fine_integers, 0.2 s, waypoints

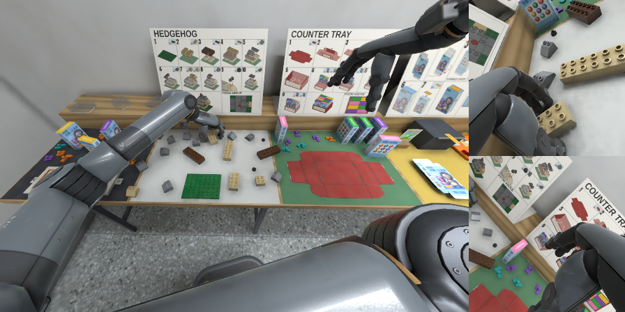R 398 -377 306, 0 0 -100, 100 1 0, 96, tips 17 -13 122, 29 106 123, 6 107 125, -18 107 121. L 633 -48 16, 0 0 -100, -16 99 0, 50, tips 17 -13 124, 27 -80 125, 6 -80 124, -13 -40 67. Head -14 51. Camera 122 -19 498, 62 -15 -77, -24 -97 0
39804,-37738,30637,-22085,-22304,-14,9600,1686,-1272,12193,2906,10598,12349,560,10701,12461,-1797,10680,12108,63322,-4818,1604,-2467,31304,-22,5019,1653,-1310,12373,2653,-7965,12473,560,-7994,12443,-1309,-4017,6724,-2464,8844

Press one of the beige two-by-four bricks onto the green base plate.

39986,-37739,30567,-22074,-22293,12,9600,1682,-1267,12195,2905,10593,12351,560,10697,12462,-1797,10676,12109,63325,-4688,820,-2489,31359,-93,4840,1670,-1453,12376,2645,-7976,12475,560,-7970,12459,-1307,-4091,6678,-2455,8843
